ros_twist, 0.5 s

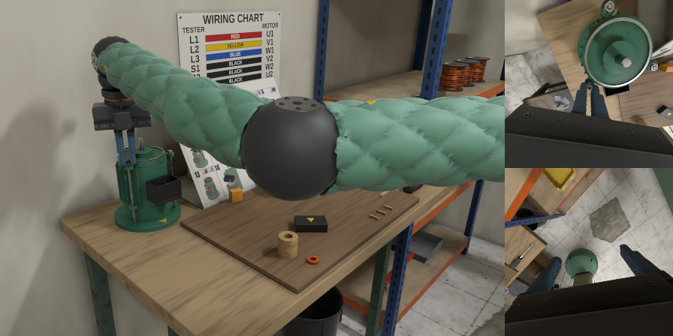R 686 -276 1133, 0 0 -100, 0 -100 0, 110. L 568 976 977, 0 0 -100, -1 -100 0, 9. Base. Camera -301 958 1296, 89 -27 -38, -29 -96 0

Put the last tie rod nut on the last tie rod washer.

right_twist: {linear: {x: 0.000, y: 0.000, z: 0.000}, angular: {x: 0.00, y: 0.00, z: 0.00}}
right_gripper: {position: 0.110}
left_twist: {linear: {x: 0.001, y: 0.006, z: -0.007}, angular: {x: 0.00, y: 0.00, z: -0.57}}
left_gripper: {position: 0.000}
cmd_vel: {linear: {x: 0.000, y: 0.000}, angular: {z: 0.000}}
